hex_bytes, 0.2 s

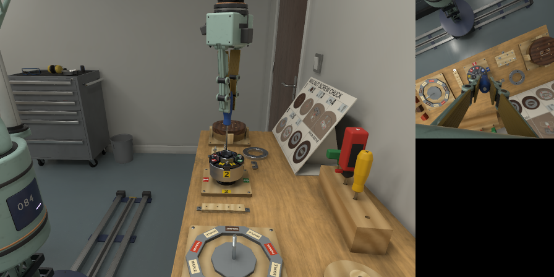R 60 192 753, 0 100 0, 55 0 84, 25. Camera 432, 0 38 93, 100 0 0

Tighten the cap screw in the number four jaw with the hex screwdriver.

8017FF812800800800FFF
